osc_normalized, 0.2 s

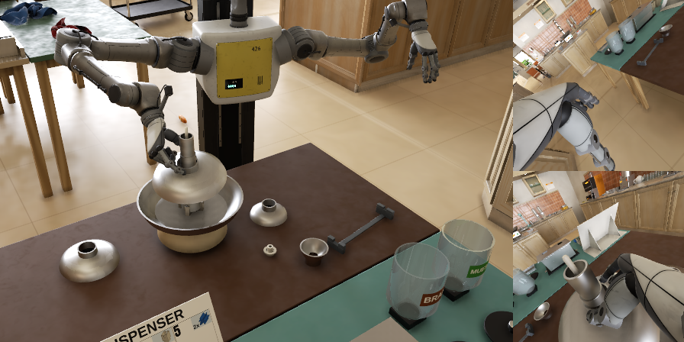R 655 -354 252, 42 66 -62, 76 -63 -16, 34, tips 13 16 134, 16 83 135, 7 49 67, -11 47 60. L 386 575 293, 0 0 -100, -100 0 0, 104, tips 9 10 133, 25 -112 135, 7 -113 135, -11 -113 131. Base. Camera 1855 -613 1022, -78 30 -55, 35 94 2

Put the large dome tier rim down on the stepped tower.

[-0.003, -0.001, -0.030, -0.007, -0.010, 0.001, 0.64, 0.000, 0.000, 0.000, 0.000, 0.000, 0.000, 0.000, 0.000, 0.000, 0.000, 0.000, 0.000, 0.000, 0.000, 0.000, 0.000, 0.000, 0.000, -1.00, 0.000, 0.000, 0.000, 0.000, 0.000, 0.000, 0.000, 0.000, 0.000, 0.000, 0.000, 0.000, 0.000, 0.000, 0.000]
